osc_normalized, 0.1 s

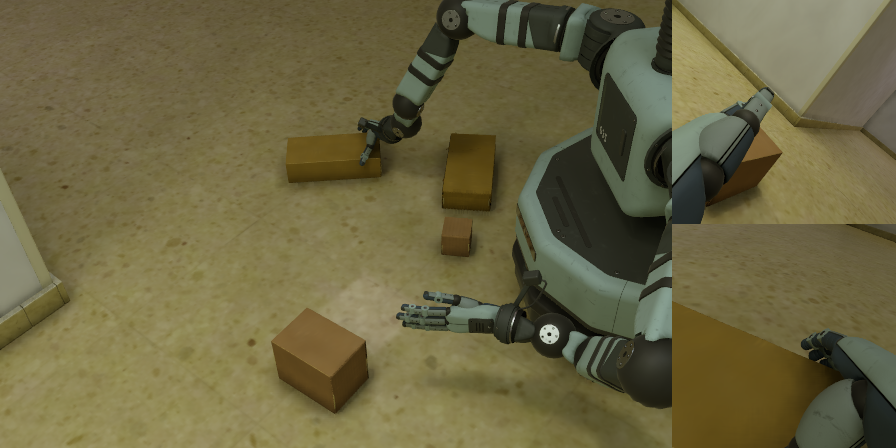R 528 -521 49, 58 -4 -81, -7 -100 0, 81, tips 13 -31 89, 18 110 89, 3 111 91, -11 111 88. L 431 127 216, 35 -93 -8, -94 -35 3, 25, tips 47 -87 62, 22 -120 81, 4 -129 85, -15 -122 82. Camera 587 1029 1176, 1 -75 -66, -99 6 -8

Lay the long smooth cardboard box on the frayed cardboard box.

[-0.001, -0.002, 0.012, 0.000, 0.000, 0.000, -1.00, 0.000, 0.000, 0.000, 0.000, 0.000, 0.000, 0.000, 0.000, 0.000, 0.000, 0.000, 0.000, 0.000, 0.000, 0.000, 0.000, 0.000, 0.000, 0.38, 0.000, 0.000, 0.000, 0.000, 0.000, 0.000, 0.000, 0.000, 0.000, 0.000, 0.000, 0.000]
